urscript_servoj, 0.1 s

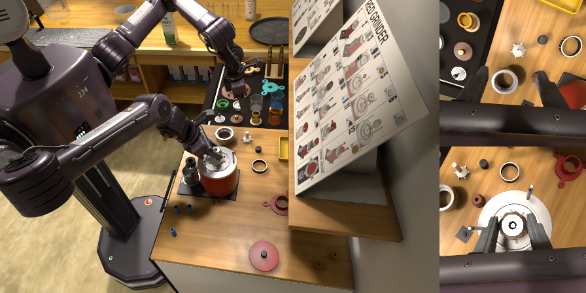R joints 110 11 -102 101 -55 -6 -43, 495 127 188, 38 38 -85, 71 -71 0, 39. L joints 142 57 -141 105 -76 14 -21, 492 369 195, 15 8 -99, 50 -87 0, 67. Torso joints 774. Base. Camera 777 -353 856, -32 57 -76, 91 41 -7
servoj([1.9190, 0.1857, -1.7841, 1.7573, -0.9686, -0.1050, -0.7472]) # right
rq_move(165) # right
servoj([2.4760, 0.9998, -2.4550, 1.8310, -1.3200, 0.2451, -0.3694]) # left
rq_move(100) # left
set_torso([0.774])
set_base([0.000, 0.000, 0.0000])

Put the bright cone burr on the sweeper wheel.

servoj([1.9102, 0.1865, -1.7906, 1.7593, -0.9611, -0.1150, -0.7506]) # right
rq_move(188) # right
set_base([0.000, 0.000, -0.0004])
